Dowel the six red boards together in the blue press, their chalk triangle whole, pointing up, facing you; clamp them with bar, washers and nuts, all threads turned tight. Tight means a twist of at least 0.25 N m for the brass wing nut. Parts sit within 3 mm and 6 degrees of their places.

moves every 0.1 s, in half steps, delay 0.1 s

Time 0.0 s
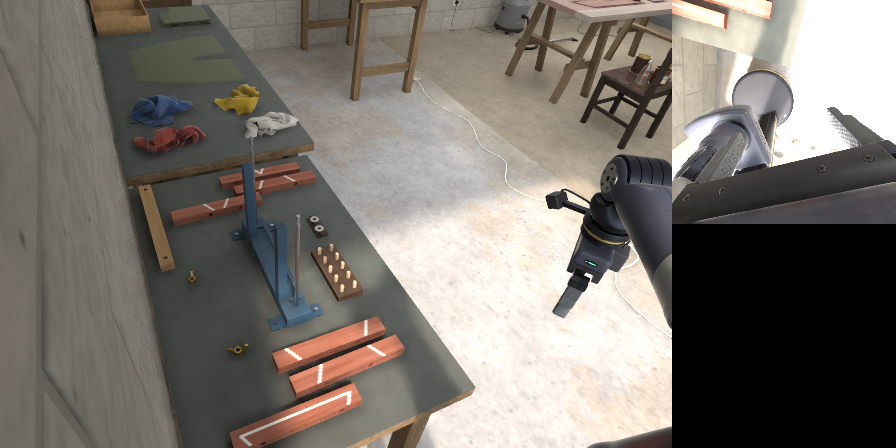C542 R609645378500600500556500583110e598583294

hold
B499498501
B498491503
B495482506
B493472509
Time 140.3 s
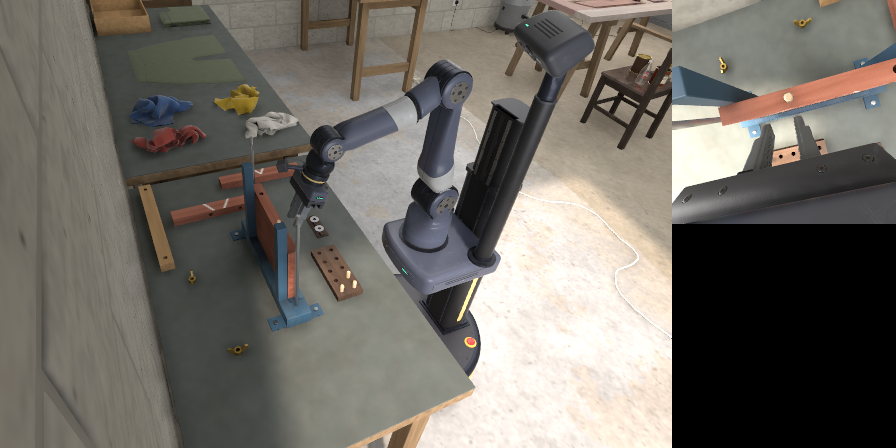C542 R489702473467593485455499590028e580617519

R586596504501488498500
R586598504499488497500
R586596504499488497500
R580592505499488497500
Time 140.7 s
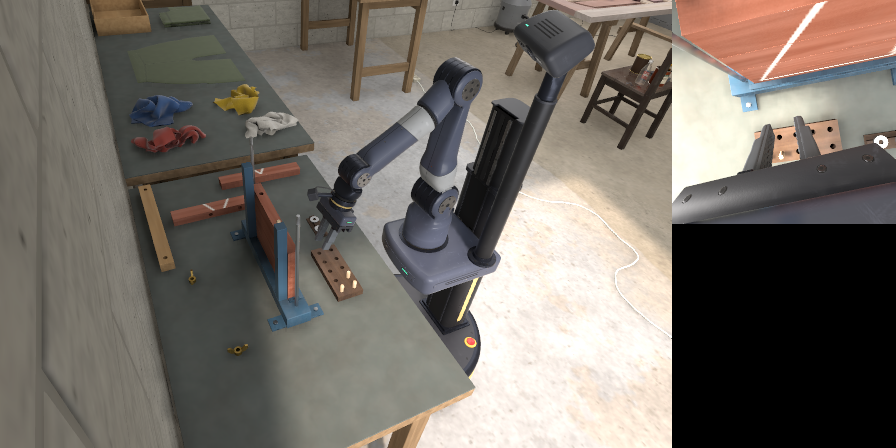C542 R508723473470594483448499586028e583617520

R575588506499490497500
R559578508499492497500
R542566506498494499500
R522552503498496499500
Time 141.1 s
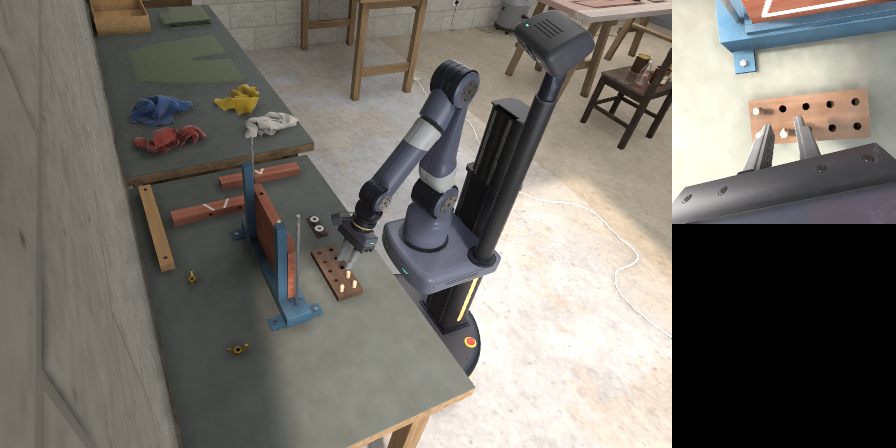C542 R522741474472594481442500582028e578617515

R509540501
R500524500
R500512500
R499506502
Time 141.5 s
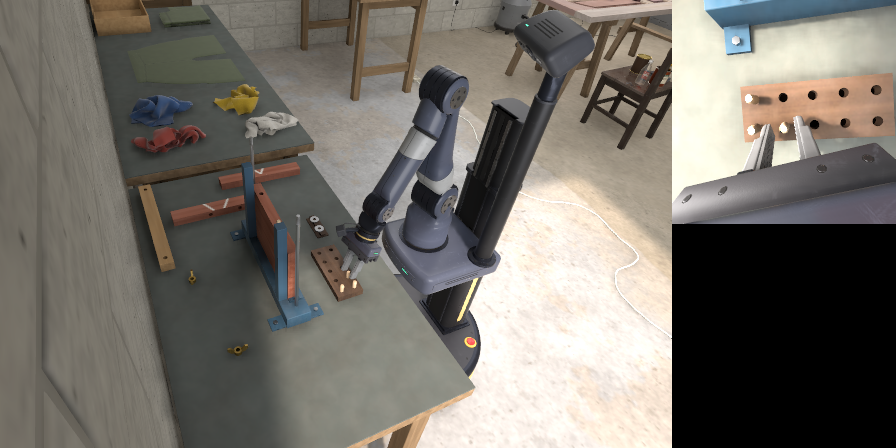C542 R524749474472594480441500581028e572619510

hold
hold
hold
R500498500500500500472
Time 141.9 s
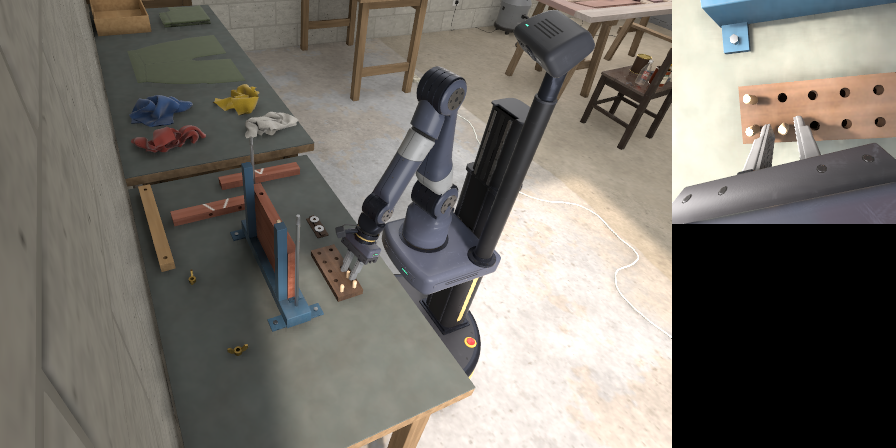C542 R524750475473594480441500581028e572619510

hold
hold
hold
hold
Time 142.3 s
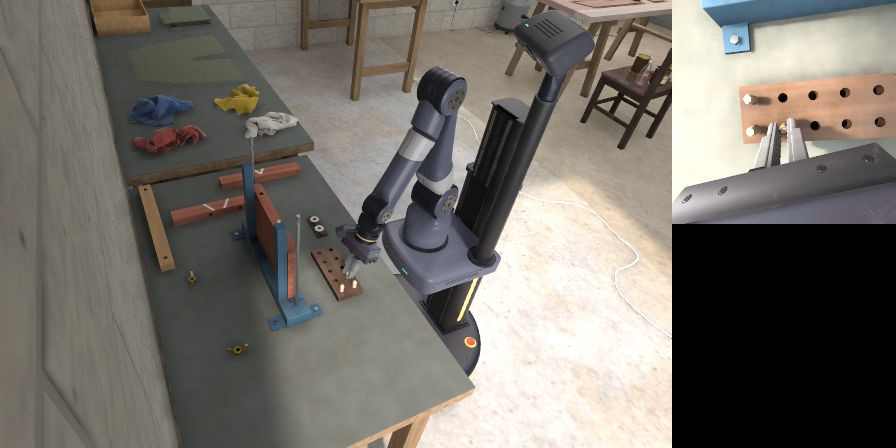C542 R524749474473594480441500581011e572619510

hold
R502498501
R502494501
R499486502
R499476502
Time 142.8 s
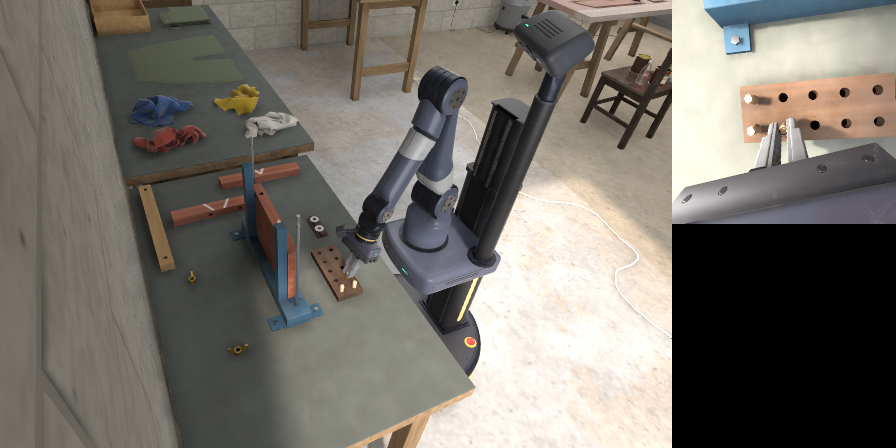C542 R524748474473594480441500581011e573618511

R493464503
R481450507502504501500
R462440514503510499500
R441432524503516499500
